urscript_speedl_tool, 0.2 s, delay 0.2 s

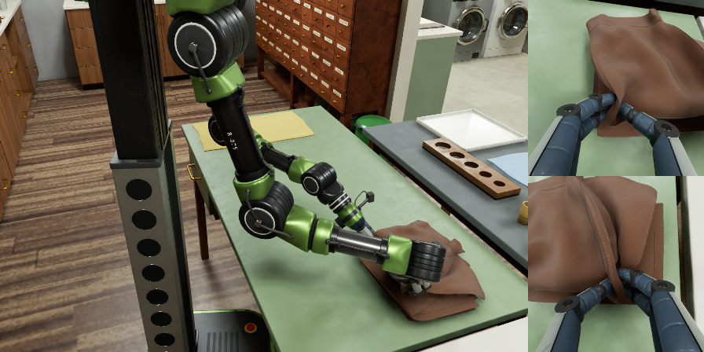R 374 815 820, 34 89 30, 43 13 -89, 0, tips 0 -6 143, 12 9 146, -12 8 145. L 304 813 997, 61 78 13, 27 -5 -96, 0, tips 0 7 142, 12 -8 145, -12 -9 145. Base. Camera 1687, 0 52 85, 100 0 0

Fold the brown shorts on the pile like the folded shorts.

speedl(in_tool([-0.010, -0.003, 0.005, 0.00, -0.04, 0.00]), a=5) # right
rq_move(255) # right
set_thumb([0.000, 0.000, 0.000]) # right
set_index([0.000, 0.000, 0.000]) # right
set_middle([0.000, 0.000, 0.000]) # right
speedl(in_tool([-0.012, 0.003, 0.000, 0.00, 0.00, 0.00]), a=5) # left
rq_move(255) # left
set_thumb([0.000, 0.000, 0.000]) # left
set_index([0.000, 0.000, 0.000]) # left
set_middle([0.000, 0.000, 0.000]) # left
set_base([0.000, 0.000, 0.00])
